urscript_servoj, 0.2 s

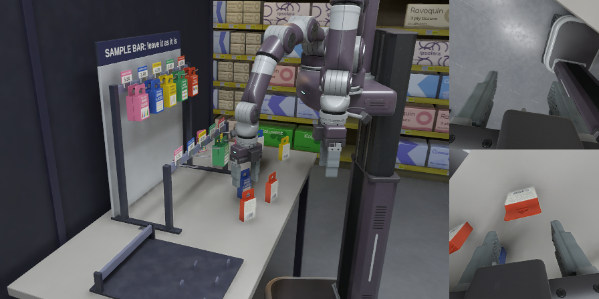R joints -55 72 14 60 0 34 -72, 344 217 936, 0 0 -100, 80 60 0, 66. L joints 72 -2 60 109 -1 13 -71, 135 420 1069, 0 0 -100, 0 -100 0, 66. Torso joints 915. Base. Camera 403 1412 1480, 1 -94 -35, -100 -1 1
servoj([-0.9617, 1.2602, 0.2380, 1.0448, -0.0077, 0.5980, -1.2496]) # right
rq_move(76) # right
servoj([1.2533, -0.0339, 1.0556, 1.8997, -0.0111, 0.2213, -1.2417]) # left
rq_move(76) # left
set_torso([0.915])
set_base([0.000, 0.000, 0.0000])

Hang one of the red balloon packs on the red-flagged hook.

servoj([-0.9670, 1.2835, 0.2249, 1.0172, -0.0105, 0.6163, -1.2914]) # right
set_base([0.000, 0.000, -0.0001])
